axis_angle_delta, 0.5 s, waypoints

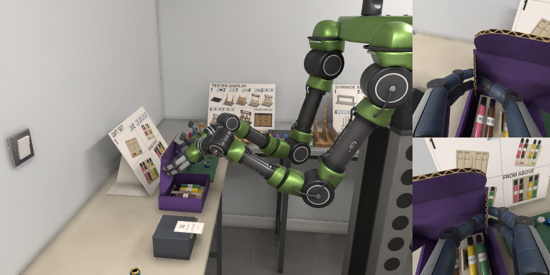R 682 -148 1013, 77 -33 -54, -40 -92 0, 0, tips 0 1 141, 12 18 146, -12 16 146. L 716 -2 1013, 84 -5 -54, -6 -100 0, 0, tips 0 -2 140, 12 -19 146, -12 -18 146. Base. Camera 653 1132 1531, -6 -94 -34, -100 7 -2

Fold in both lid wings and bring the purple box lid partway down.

right position: -4.8 1.0 -3.3; rotation: -0.22 -0.65 0.73 14.6; gripper: 0.0; thumb: 0.0 0.4 -0.2; index: 0.0 -1.0 -0.3; middle: 0.0 -0.8 -0.3
left position: -4.7 1.2 -3.3; rotation: -0.10 -0.67 -0.73 14.8; thumb: 0.0 -0.5 -0.2; index: 0.0 0.9 -0.3; middle: 0.0 0.8 -0.2
base: 0.0 0.0 0.0
